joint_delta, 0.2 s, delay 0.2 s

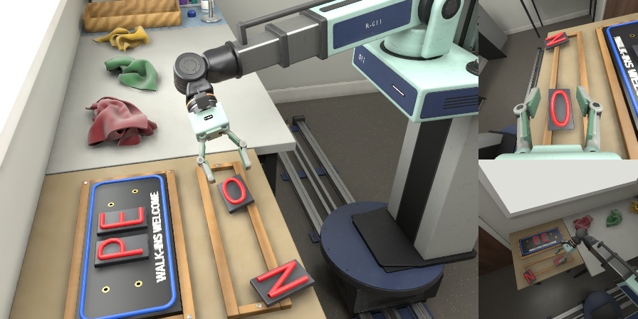R joints -12 82 74 81 55 -87 98, 601 307 880, -20 80 -57, 97 9 -22, 64. Torso joints 604. Camera 718 991 1398, -16 -80 -58, -98 21 -1

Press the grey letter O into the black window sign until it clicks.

R501491500500502503499500
